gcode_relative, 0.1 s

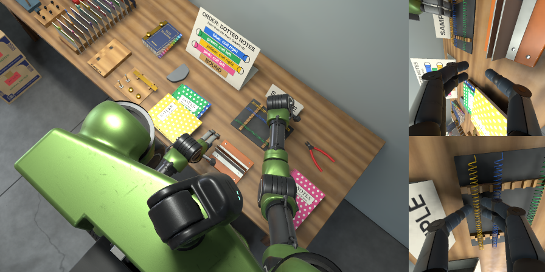R 632 84 28, -7 1 -100, -100 2 7, 15, tips 0 -17 145, 12 15 147, -12 16 146. L 368 214 89, 77 -1 -64, -64 0 -77, 30, tips 0 24 145, 12 -23 146, -12 -23 147. Base. Camera 20 -57 1336, 26 23 -94, 65 -76 -1

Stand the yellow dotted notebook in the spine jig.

T1 G91 G1 X0.0 Y0.0 Z0.0 A0.0 B0.0 C0.0 S9.7
T2 G91 G1 X0.1 Y0.1 Z0.4 A0.0 B0.0 C0.0 S29.8
